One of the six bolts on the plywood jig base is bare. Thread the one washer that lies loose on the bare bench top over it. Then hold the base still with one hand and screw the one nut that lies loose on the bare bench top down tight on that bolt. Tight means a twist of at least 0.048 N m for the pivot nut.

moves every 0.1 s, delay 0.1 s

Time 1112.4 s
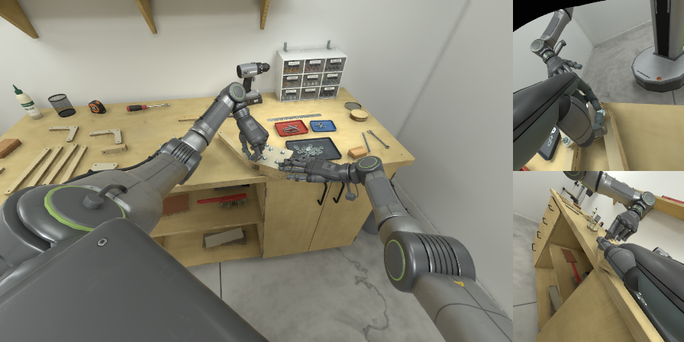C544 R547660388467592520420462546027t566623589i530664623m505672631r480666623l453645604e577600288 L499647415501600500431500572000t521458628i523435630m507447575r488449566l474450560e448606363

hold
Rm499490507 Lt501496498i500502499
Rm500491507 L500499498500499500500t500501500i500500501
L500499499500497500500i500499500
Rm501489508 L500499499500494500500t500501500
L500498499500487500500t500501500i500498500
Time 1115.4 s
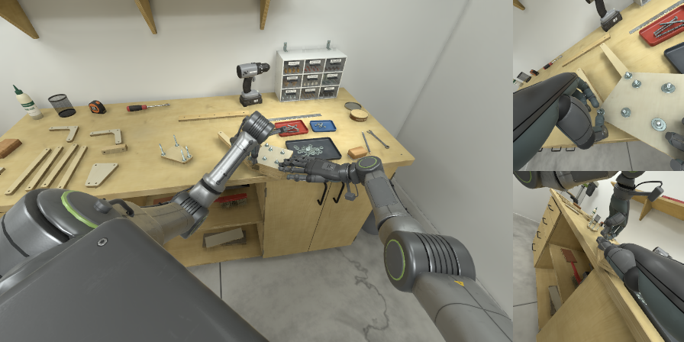C544 R547660388467592520420462547027t566623589i530664623m505673631r480666623l453645604e577600289 L496647414500600500544500410008t521463628i521426630m507448588r488452578l475453571e452636339

hold
Rm500489508 Lt500498500i500503500
L500499500t499496500i500505500
Rm501490508 Li500505500
Rm502490508 L500499500500503500500t500497500i501505500
L500499499500508500500t501497500i501505500
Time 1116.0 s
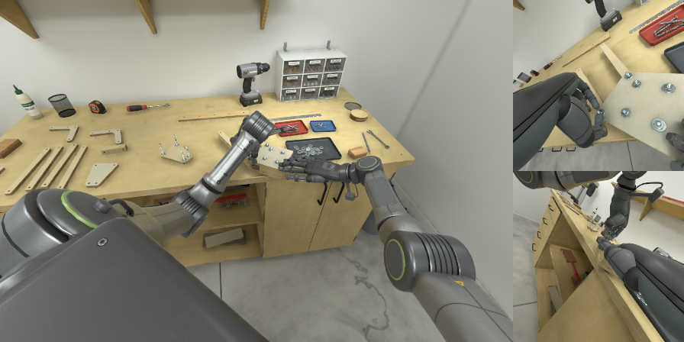C544 R547660388467592520420462546027t566623589i530664623m504672631r480666623l453645604e577599289 L496647414500600500543500410003t520460628i521429630m507448588r488452578l475453571e452636340

Rm503490508 L500499499500515500500t500497500i500505500
Rm502490508 L500499500500523500500t500502500i500505500
L500499500500529500500t500499498i500502498
Rm501489508 L500500500500533500500t501497497i501503497m500500497r500499498l500500498
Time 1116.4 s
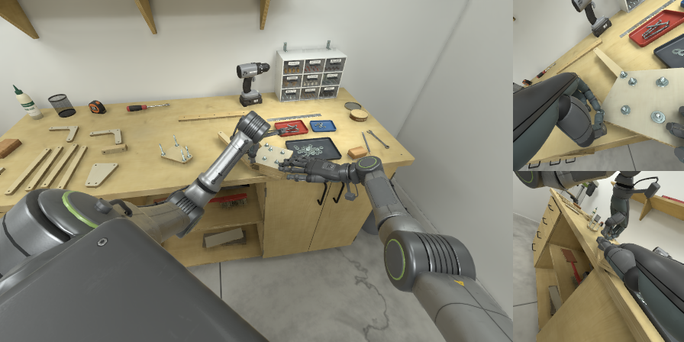C544 R547660388467592520420462547027t566623589i530664623m506673630r480666623l453645604e577599289 L496647415500600500529500404000t521458629i522434631m507448588r488452578l475453571e447635340

L501499499500535499500m500500496r500500496l501500497
Rm500489508 L501499500500536499500t500495498i501505498
Rm499490508 L501498500500536499500m500500496r500500497l501499497
Rm499491507 L501499500500536499500t500494499i501506498m500500496r500500497l501499497
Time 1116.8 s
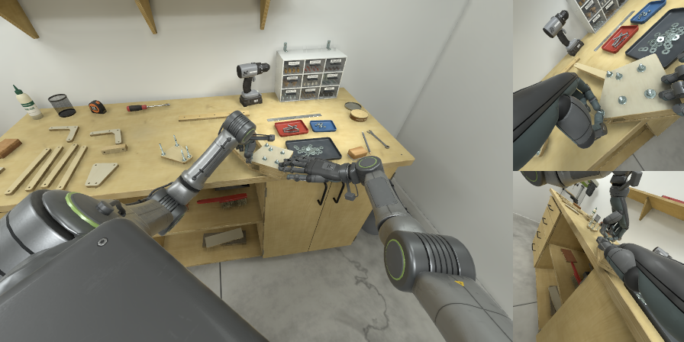C544 R547660388467592520420462547027t566623589i530664623m505672631r480666623l453645604e577600289 L497647415499600500489500401000t521458627i522434629m508448584r488452575l475453568e435633340

Rm499492507 L501499499500536499500t500494498i501506497m500500496r500500497
L501499499500536499500t500493498m500500496r500499497l500500497
Rm500492507 L501499499500535499500m500500496r500499497
Rm501490508 L501499499500535499500r500499497l500500497
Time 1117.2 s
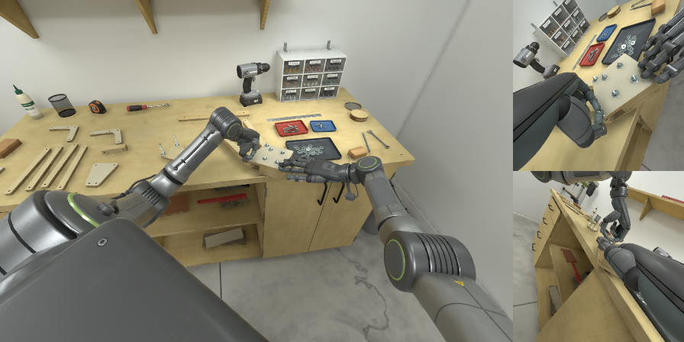C544 R547660388467592520420462546027t566623589i530664623m504673630r480666623l453645604e578600289 L497647415499600500448500415000t521458628i522434630m508448579r488452572l475452565e423627343

Rm502489508 L501500499500535499500t501494497m500499497r500499497l500499497
L501500500500536499500
Rm502489508 L501499500500536500500
L501499499500535500500m500499499r499498499l500499499
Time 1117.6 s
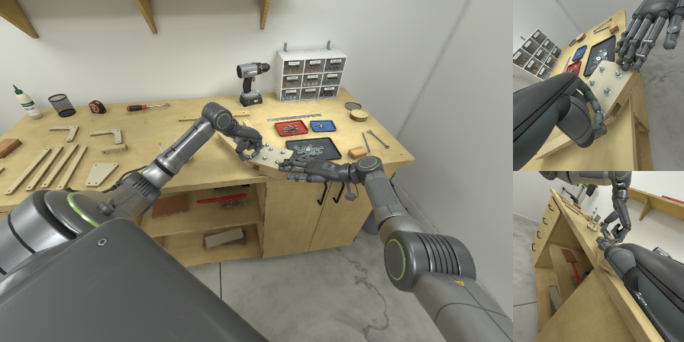C544 R547660388467592520420462546027t566623589i530664623m505672631r480666623l453645604e578599289 L497647415500600500417500444000t521458628i522434630m508447575r489451568l474451561e419621346

L502499499500535500500
Rm502490508 L502499499499535500500
Rm501490508 L502499499499536500500
Rm500491508 L501499498499536500500
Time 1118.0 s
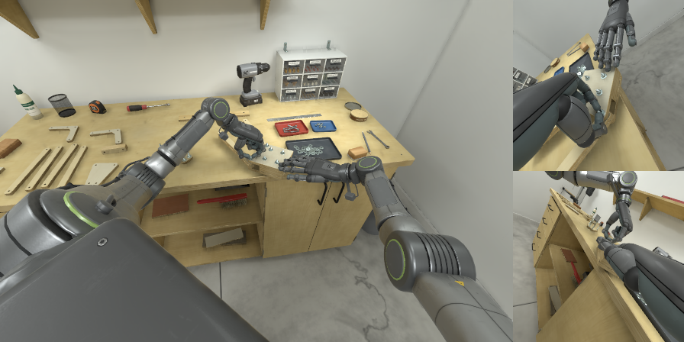C544 R547660388467592520420462547027t566623589i530664623m506672631r480666623l453645604e578600289 L498647415500600500401500483000t521458628i522434630m508446574r488449567l474450560e422617351

L501499498500536500500
Rm499489508 L501499498500535500500
Rm499490508 L502499498500535500500
Rm499490508 L501499498500535500500
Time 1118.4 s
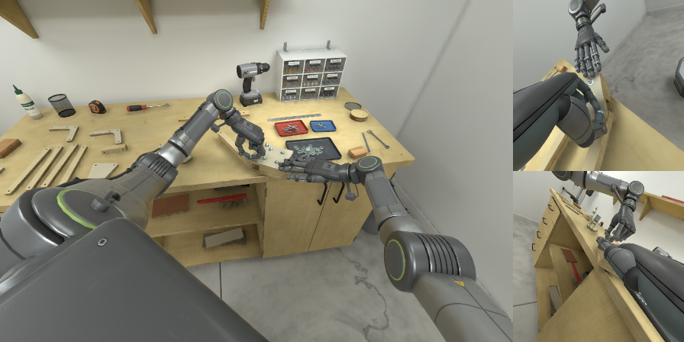C544 R547660388467592520420462546027t566623589i530664623m505673631r480666623l453645604e577600288 L498647415500600500403500526000t521458628i522434630m508446574r488449567l474450560e432613357

Rm499489508 L501499497500535500500
Rm499490508 L501499497500530500500
Rm499489508 L501499498500524501500
Rm500489508 L501499498500515501500
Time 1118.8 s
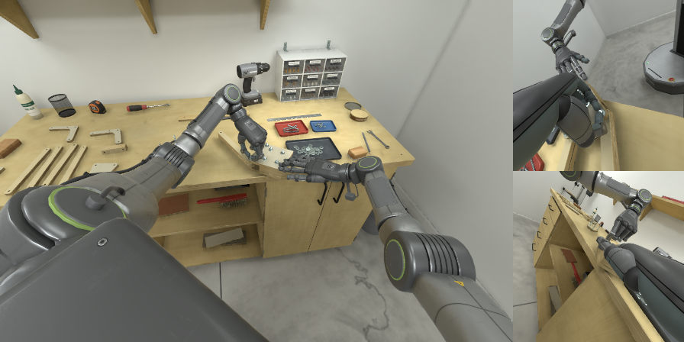C544 R547660388467592520420462546027t566623589i530664623m505672631r480666623l453645604e577600288 L498647415501600500422500562000t521458628i522434630m508446574r488449567l474450560e443608362

Lt499494497i501506497
hold
L500499499500500500500t499496498i501505498
Rm501490508 Lt499497499i500503499m500501502r500500501l501500501
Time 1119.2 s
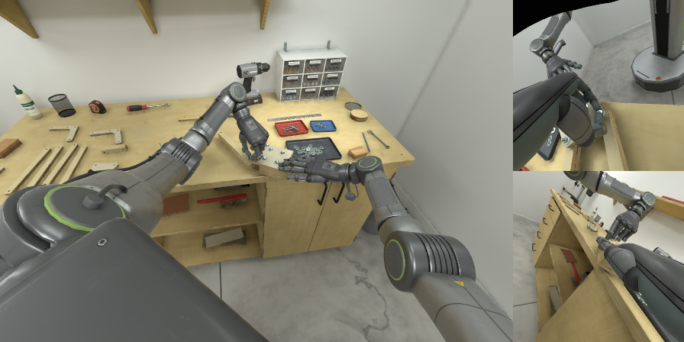C544 R547660388467592520420462546027t566623589i530664623m505672631r480666623l453645604e577600288 L499647415500600500431500572000t521458628i522434630m508446574r488449567l474450560e448606364

Lm500501503r500501502l501501502
Lt500499499i500502499m500500501r500500501l500500501
L501499499500499500500t501500500i501500500m500499498r500500499l500500499
L500498499500497500500t500501500i500499500
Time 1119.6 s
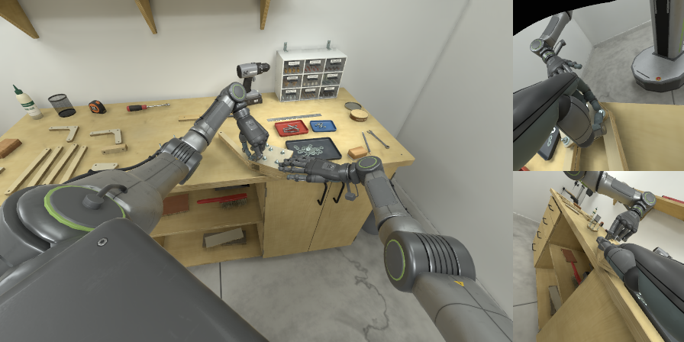C544 R547660388467592520420462546027t566623589i530664623m505672631r480666623l453645604e577600288 L499647415500600500431500572000t520458628i522434630m508447576r488450569l474451562e448606364

Rm501489509 L500498498500494500500t500501500l500500499
L500498498500488500500t500502500i499498500
Rm500489509 L500498499500480500500t500503500i499495500m500501504r500501502l500501502
Rm499489508 L499498500500470500500t500506500i499492500m500501506r500503503l501502504
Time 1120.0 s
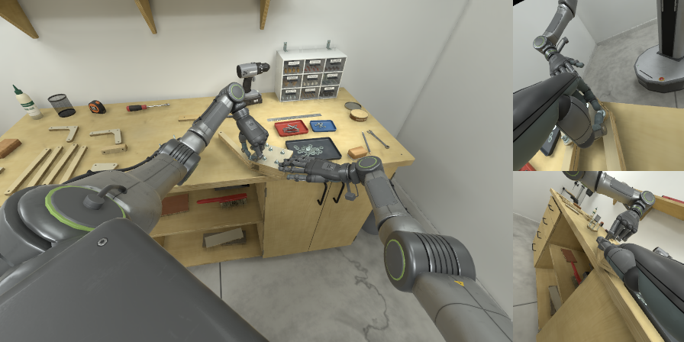C544 R547660388467592520420462546027t566623589i530664623m506673631r480666623l453645604e577600288 L499647415500600500426500567002t521459628i522433630m508446574r488450567l474451561e446607363

Rm498490508 L498499500500460500500t500504500m500501507r500502507l501501503
L498499499500454500500t500501500m500500507r500500505l501501506
Rm498489508 L498498499501452499500m500500507r500500504
Rm499490508 L499498499501452499500m500500503r500500502l501501505
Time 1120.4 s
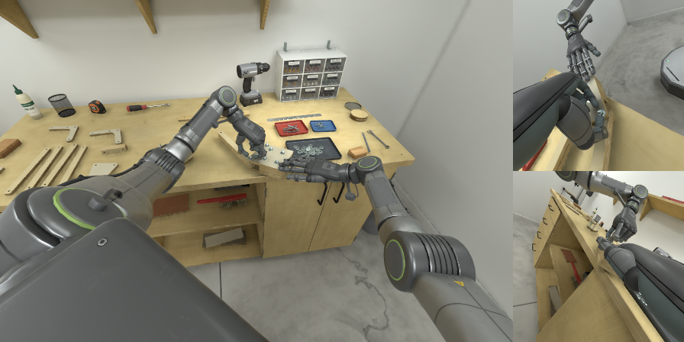C544 R547660388467592520420462546027t566623589i530664623m505673631r480666623l453645604e577600288 L498647415499600500405499530009t521464628i521426630m508447582r488452573l474453565e434612358

L499498499501453499500m500500502r500500502l500500502
Rm501489508 L500499499501454499500i500500499m500500502r500500502l500500502
Rm501490508 L499499499501454499500r500500502
Rm502489508 L499499498501455499500r500500502
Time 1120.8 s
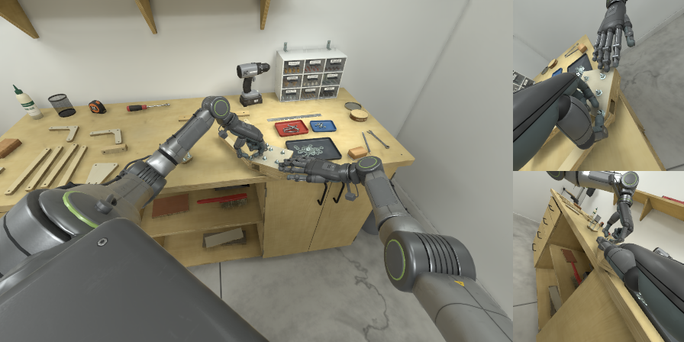C544 R547660388467592520420462546027t566623589i530664623m504672631r480666623l453645604e578600289 L498647415499600499403499474009t521463628i521425630m508448586r488452576l474453570e422617350

Rm502489508 L499499498501455499500m500500501r500500502
Rm502489508 L499499498501453499500
L499499498501451500500
L499499498501448500500
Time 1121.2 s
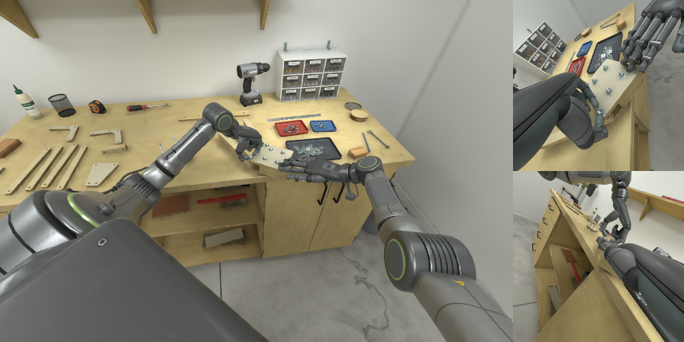C544 R547660388467592520420462546027t566623589i530664623m505672631r480666623l453645604e578599289 L497647415500600500431500428009t521463628i521425629m508448588r488452578l474453571e420623344

L499498497500446500500
L500499497500444501500
Rm501489508 L500500496500444501500
Rm500489508 L501500496500449501500
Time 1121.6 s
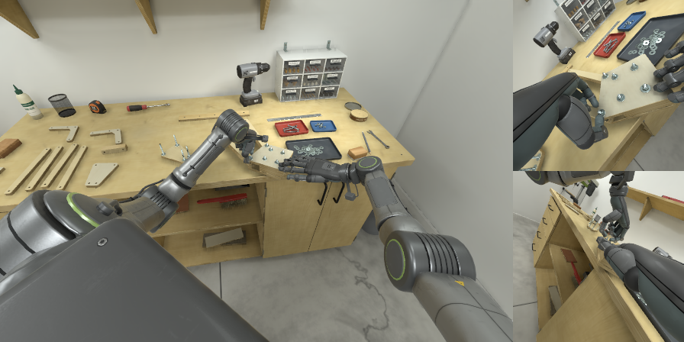C544 R547660388467592520420462547027t566623589i530664623m505672631r480666623l453645604e578599289 L496647415501600500488500401009t521463628i521425629m508448588r488452579l474453571e433632341

L501500496500458502500
Rm499490508 L501500496499472502500
Rm499491507 L501500497499485502500
hold
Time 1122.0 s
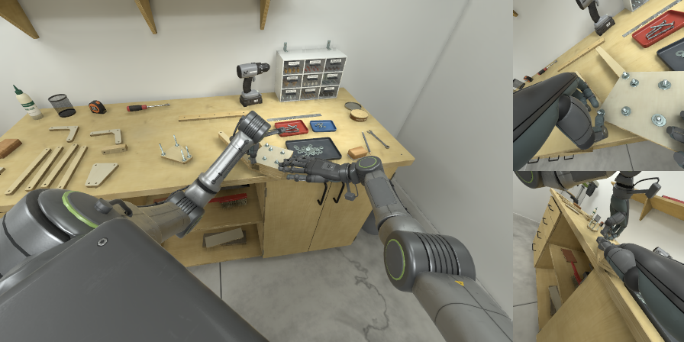C544 R547660388467592520420462546027t566623589i530664623m505672631r480666623l453645604e577599289 L496647414501600501539500408009t521463628i521425629m508448588r488452579l474453571e450636339

Rm500491507
Rm500492507
hold
Rm501492507 Lt500498500i500502500
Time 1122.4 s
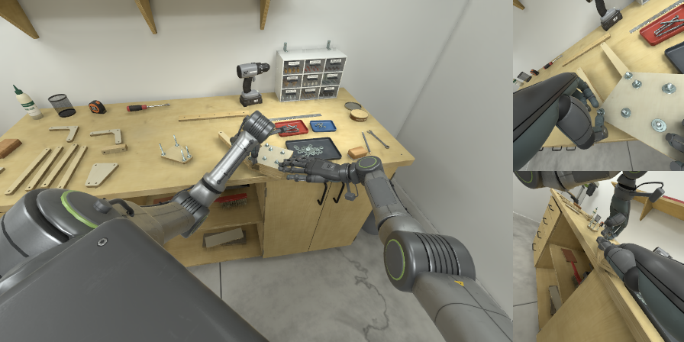C544 R547660388467592520420462546027t566623589i530664623m505673630r480666623l453645604e577600289 L496647414500600500544500410009t521463628i521425629m508448588r488452579l474453571e452636340

Rm501490508 Lt500496500i500505500
Rm501489509 L500499500t500496500
L500499500500501500500t500497500i501505500
L500498500500504500500t500498500i501505500
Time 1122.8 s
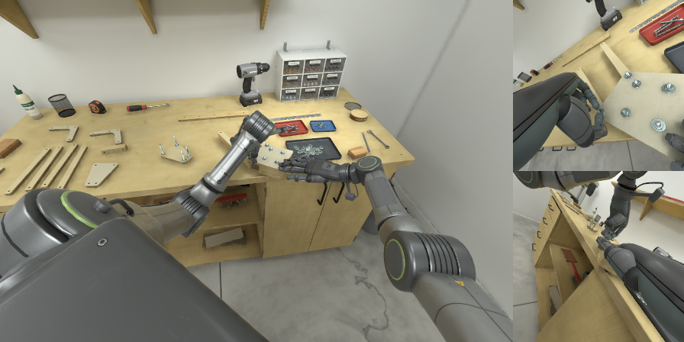C544 R547660388467592520420462546027t566623589i530664623m505673631r480666623l453645604e577600289 L496647414500600500544500410003t521459628i521429630m508448588r488452579l474453571e452636340

L500499500500510500500t500498500i501505500
L500499500501516500500t500497500i500505500
Rm500490508 L500499500500524500500t500501500i499500500
L500499500500531499500t500498498i500502499m500500499r500500499
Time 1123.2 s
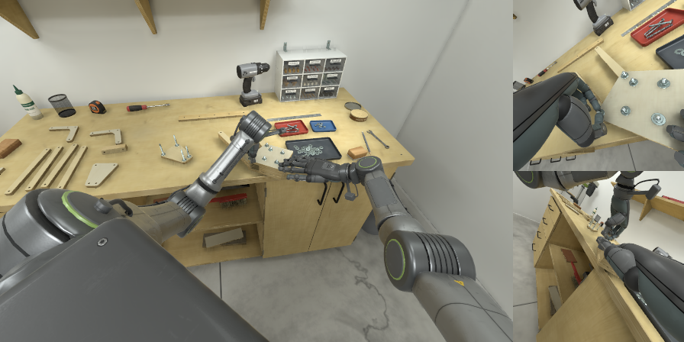C544 R547660388467592520420462546027t566623589i530664623m505673631r480666623l453645604e577599289 L496647415499600500532500405000t521458629i522434630m508448588r488452579l474453571e449635340

L500500500500534499500t500496497i501504497m500500497r500500497l501500497
Rm500490508 L500499500500536499500m500500496r500500496
L501499499500536499500t500495498i501505498m500500496l501499497
L501499499500536499500t500494498i501505498m500500496r500500497l500500497
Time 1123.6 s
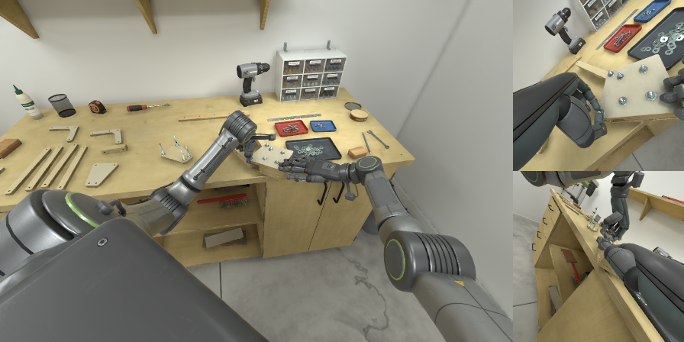C544 R547660388467592520420462546027t566623589i530664623m505673631r480666623l453645604e577600289 L496647415499600500492500400000t521458628i522434629m508448585r488452575l475453568e437633340

L502499499500536499500i501506497m500500496r500500497l500500497
L502499500500536499500t500493497m500500496r500500497l500499497
L502499500500535499500m500500496r500499497l501499497
L501499500500535499500m500500496r500499497
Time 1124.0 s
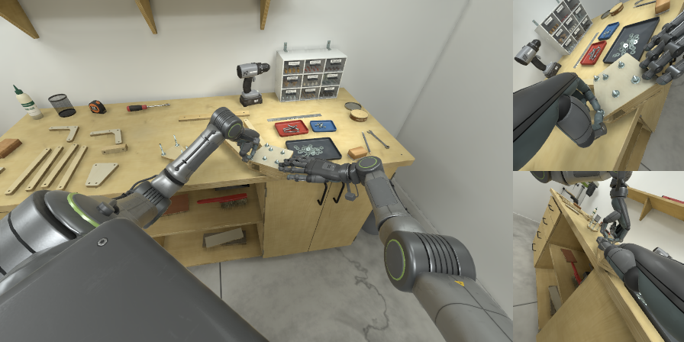C544 R547660388467592520420462546027t566623589i530664623m505673631r480666623l453645604e578600289 L497647415499600500451499413000t521458628i522434630m508448580r489452572l475452564e425628342

Rm501491507 L501499500500535499500m500500497r500499497l500499497
L502499500500535499500m500499497r499499497
L502499499500535499500
L502499499500536499500
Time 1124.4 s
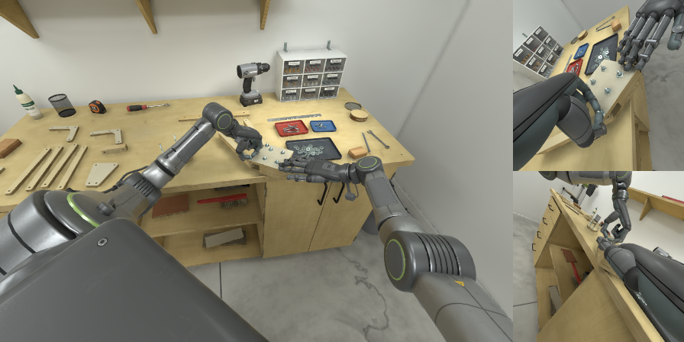C544 R547660388467592520420462546027t566623589i530664623m505673631r480666623l453645604e578600289 L497647416499600500419499441000t521458628i522434630m508447575r488451568l474451561e420622346

L502499499500536499500r500498499l500499499
Rm501490508 L502499499500536500500
L502499499500535500500
L502499498500535500500
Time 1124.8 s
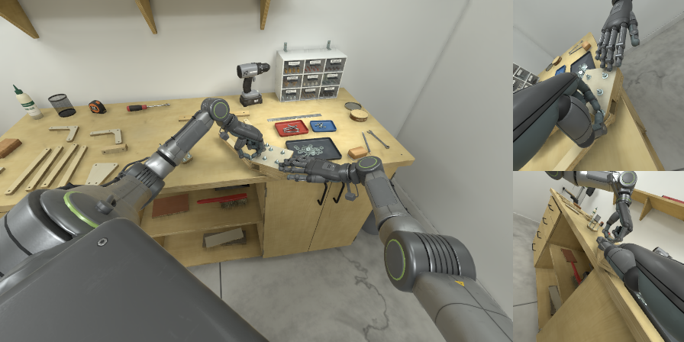C544 R547660388467592520420462546027t566623589i530664623m505673631r480666623l453645604e578600289 L498647416500600500402500480000t521458628i522434630m508447575r488449567l474450560e421617350

L502499498500535500500
Rm500489508 L502499498500536500500
Rm499489508 L502499497500536500500
L502499497500536500500
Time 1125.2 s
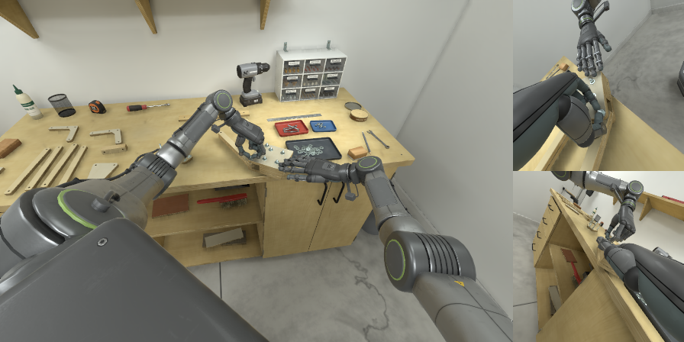C544 R547660388467592520420462546027t566623589i530664623m505672631r480666623l453645604e578600288 L498647415500600500403500523000t521457628i522434630m508447575r488449567l474450560e430613356

Rm499489508 L502499497500535500500
L501499497500534501500
L501499497500529501500
L500499497500522501500
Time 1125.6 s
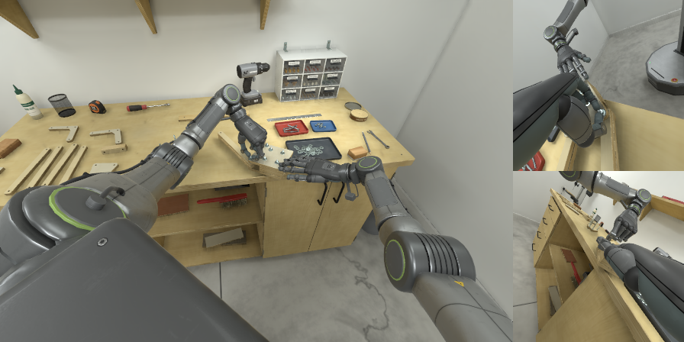C544 R547660388467592520420462546027t566623589i530664623m505672631r480666623l453645604e577600288 L499647415501600500420501560000t521458628i522434630m508447575r488449567l474450560e441609361

Rm500490508 L500499498500513501500
Rm500491508
Rm500491507
Rm500490508
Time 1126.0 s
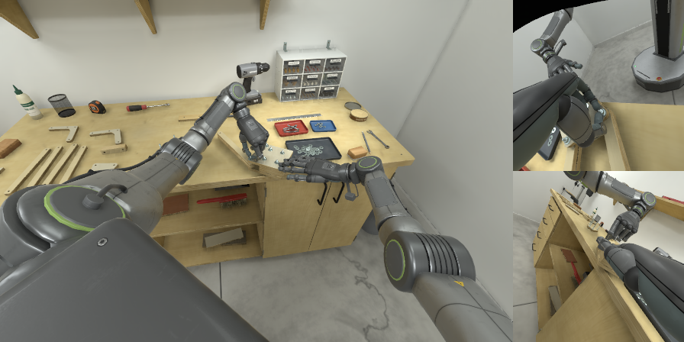C544 R547660388467592520420462546027t566623589i530664623m505673631r480666623l453645604e577600288 L499647415500600500431500572000t521457628i522434630m508447575r488449567l474450560e448606364

Rm500489508
L499499498500500500500t500494497
Lt500497499i500503499
L499499498500499500500t500501500i500499500
L499498499500496500500
L499498499500493500500
L500498499500486500500t500502500i500499500
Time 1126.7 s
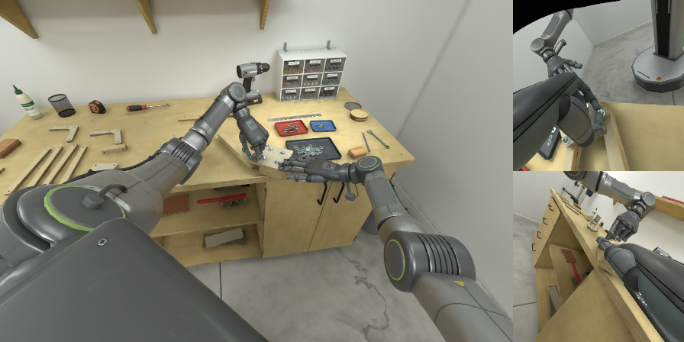C544 R547660388467592520420461546027t566623589i530664623m505672631r480666623l453645604e577600288 L498647415500600500430500571000t521458628i522433630m508447575r488449567l474450560e447606364

Rm501490508 L500498499500479500500t500503500i500498500
L500498500501468500500t500506500i499493500m500501502r500501502l500501502
L499499500501459500500t500504500m500501507r500502505
L498499500500453499500t500502500m500502509r500501504l501502506
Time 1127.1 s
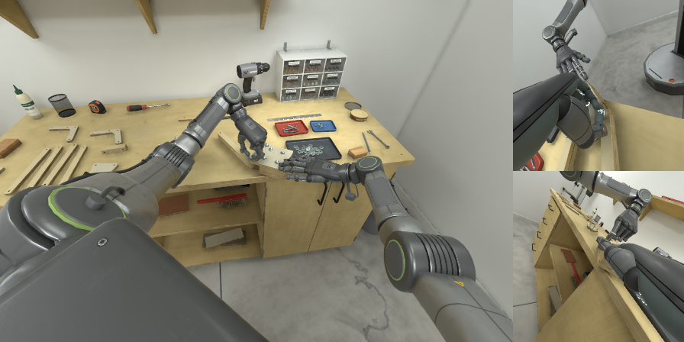C544 R547660388467592520420461546027t566623589i530664623m505672631r480666623l453645604e577600288 L498647415499600500415499553005t521461628i522430630m508447575r488449567l474450561e441609361

Rm500489508 L498498499500451499500m499501508r500502508l501503505
L499498499501452499500t500499500m499500506r500501506l501502506
Rm499489508 L500498499501453499500m500500503r500501506l501501505
L500499499501454499500m500500503l500500502
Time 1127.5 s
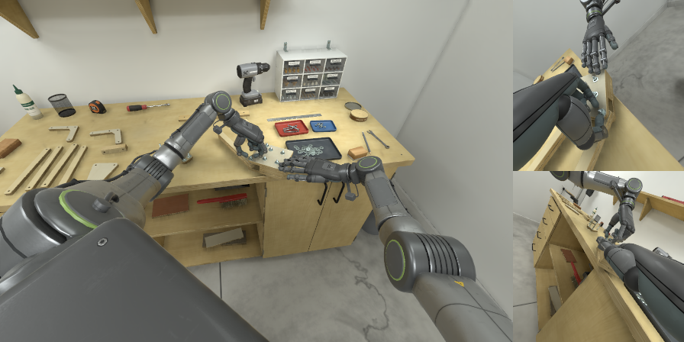C544 R547660388467592520420462546027t566623589i530664623m505672631r480666623l453645604e578600288 L498647415499600499400499499008t521463628i521425630m507449585r488452576l474454567e426615354

Rm500490508 L499499498501455499500l500500502
Rm500491507 L499499498501455499500
Rm501491507 L499498498501455499500m500499501
L499498498501453499500
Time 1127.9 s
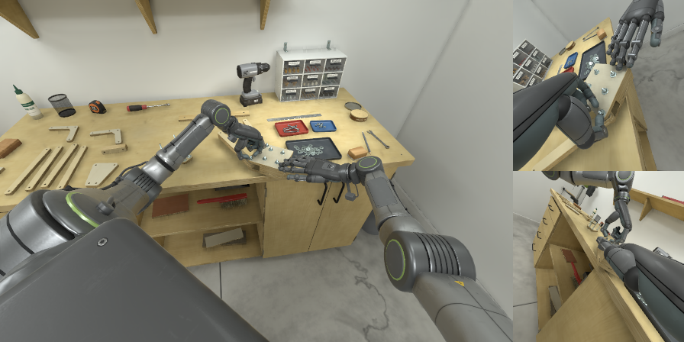C544 R547660388467592520420462546027t566623589i530664623m504672631r480666623l453645604e578600289 L497647415499600499415499447008t521463628i521425630m507449588r488452579l474454571e419620347

Rm502491507 L499499498501450500500
L499499498501447500500
L499499497500445501500
Rm502492507 L500499497500444501500
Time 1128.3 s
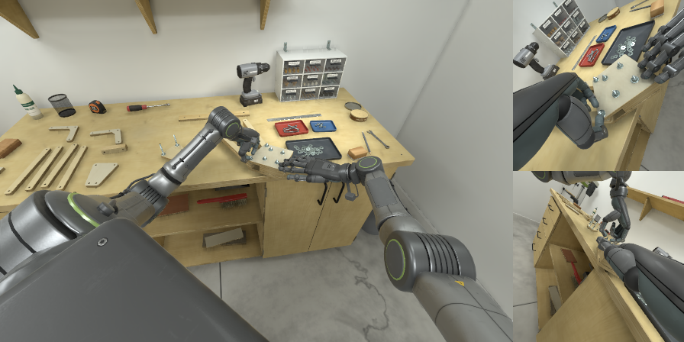C544 R547660388467592520420462546027t566623589i530664623m505672631r480666623l453645604e578600289 L497647415501600500459500409008t521463628i521425630m508448588r488452579l474454571e425628342

L500500496500444501500
Rm501491507 L501500496500451501500
Rm500489508 L501500496500460502500
Rm499489509 L500500497500475502500
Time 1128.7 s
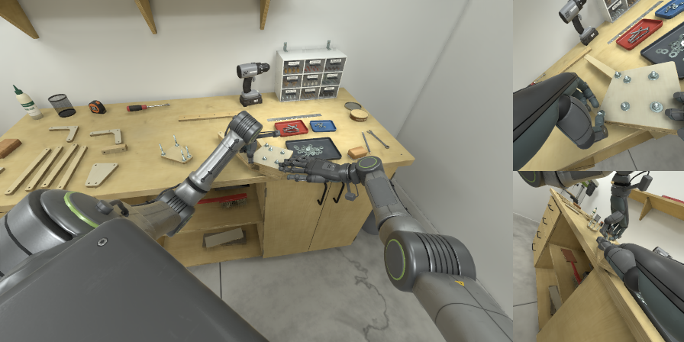C544 R547660388467592520420462547028t566623589i530664623m506673630r480666623l453645604e577600289 L496647415502600500523500403008t521463628i521425630m508448588r488452579l474454571e444635340

hold
Rm499489508 L501500498499496501500
hold
hold
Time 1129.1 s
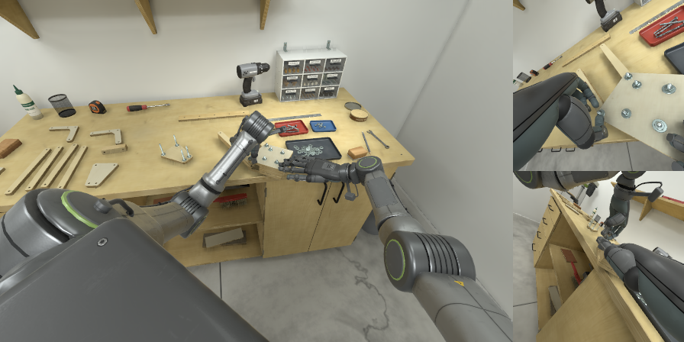C544 R547660388467592520420462546027t566623589i530664623m505672631r480666623l453645604e577600289 L496647414500600500544500410008t521463628i521425630m508448588r488452579l474454571e452636340

hold
Rm500491507 Lt500498500i500504500
Rm500492507 L501499498t500496500i501506500
Rm501492507 L501499498500501500500t500496500
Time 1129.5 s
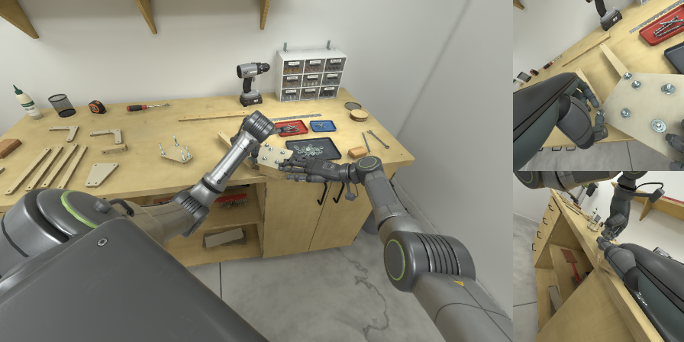C544 R547660388467592520420462546027t566623589i530664623m504672631r480666623l453645604e577600289 L496647414500600500544500410007t521462628i521426630m508448588r488452579l474454571e452635340

Rm501492507 L501499498500503500500t500497500i501506500
Rm502491508 L500499499500508500500t500497500i501506500
Rm501489508 L500499499500515500500t500497500i500506500
L500499500500523500500t500496500i500501499
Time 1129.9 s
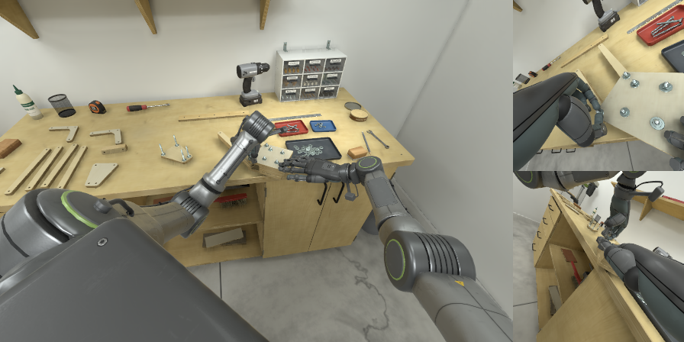C544 R547660388467592520420462546028t566623589i530664623m505673630r480666623l453645604e577600289 L497647414500600500541500409000t521458628i522433631m508448588r488452579l474454571e451636340

L500499499500530500500t500499499i500503498
Rm500489508 L500499500500534500500t500497497i501505497m500500498r500500498l501500498
Rm500490508 L500499500500535499500t500494496i501507497m500500496r500500496l501500497
Rm500491508 L501499500500535499500
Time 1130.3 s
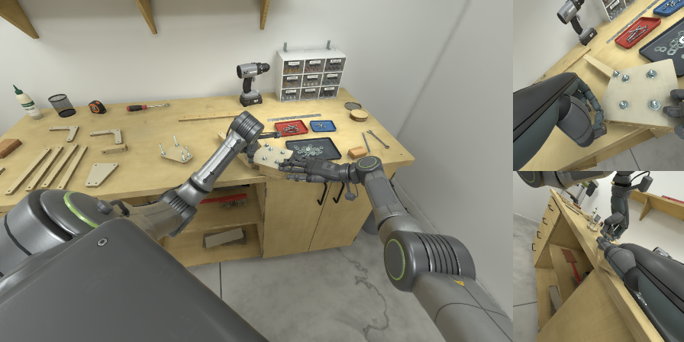C544 R547660388467592520420462547027t566623589i530664623m505672631r480666623l453645604e577600289 L497647415499600500510500400000t521458629i522434630m508448588r488452578l475454570e442634340

Rm500491507 L501499499500536499500m500500496r500500496l501499497
Rm500491508 L501500499500536499500m500500496r500500497l501499497
Rm501489508 L501500500500536499500m500500496r500500497l501499497
L501500500500535499500m500500496r500499497l500500497
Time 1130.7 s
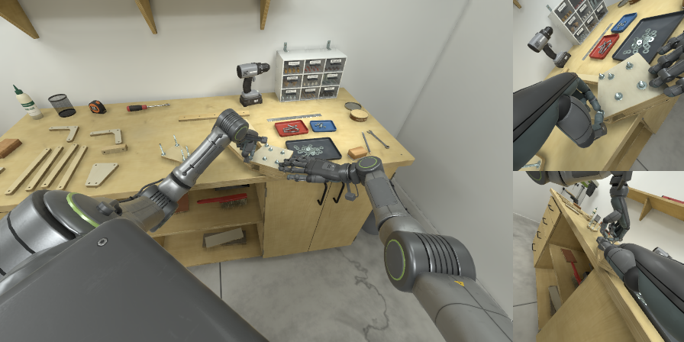C544 R547660388467592520420462546027t566623589i530664623m505672631r480666623l453645604e578600289 L497647415499600500467499406000t521458629i522434631m508448583r489452573l475453566e429630341

Rm501490508 L501499500500535499500
Rm501489508 L501499500500535499500m500500496r500499497l500500497
L502499499500535499500
L502499499500535499500m500499497r499499497l500499498
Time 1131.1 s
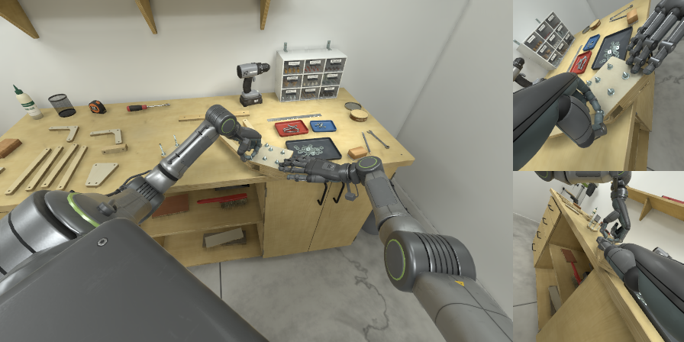C544 R547660388467592520420462546027t566623589i530664623m505672631r480666623l453645604e578600289 L497647415499600500431499428000t521458628i522435630m508448578r489451570l475453563e421624344

L502499499500535499500
Rm501490508 L502499499500536499500
L502500499500536500500m500499499r500498499l500499499
Rm501491507 L502500499500536500500
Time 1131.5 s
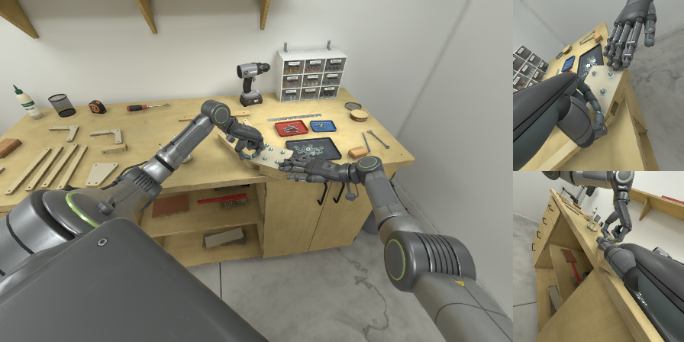C544 R547660388467592520420462546027t566623589i530664623m505672631r480666623l453645604e578600289 L498647415500600500407500463000t521459629i522435630m508447575r488451567l474452561e420619348

L502500499500535500500
Rm501490508 L502500498500535500500
L501499498500535500500
L501499497500536500500
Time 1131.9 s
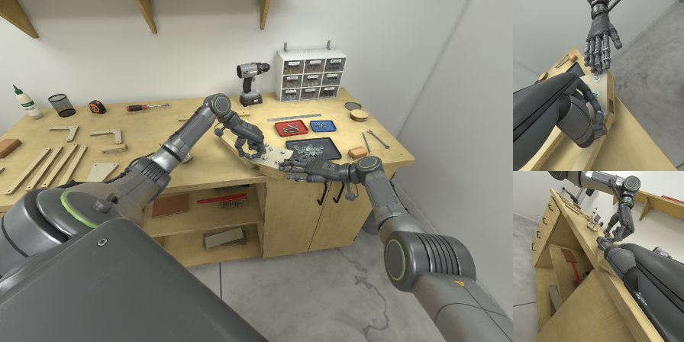C544 R547660388467592520420462546027t566623589i530664623m505672631r480666623l453645604e578600289 L498647415500600500400500505000t521458628i522435630m508446575r488449567l474451560e427615354

Rm500489508 L502499497500536500500
L502499497500536501500
Rm499489508 L501499497500535501500
Rm499490508 L501500497499530501500
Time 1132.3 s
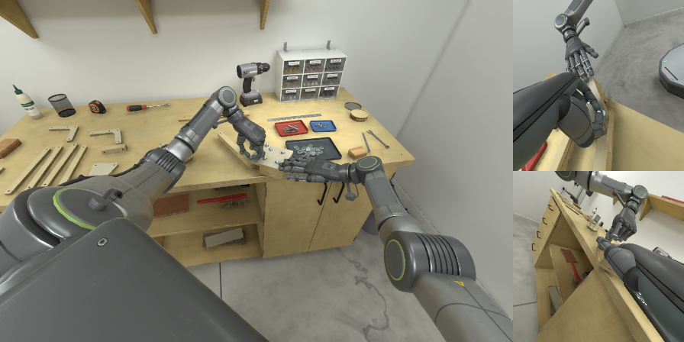C544 R547660388467592520420462546027t566623589i530664623m505672631r480666623l453645604e578600288 L499647415501600501411500546000t521458628i522435630m508446575r488449567l474451560e438610360

Rm499491507 L500499497499524501500
L500499498500515501500t500494497i501504498l500499500
Rm499491507
Lt500493496i501505497
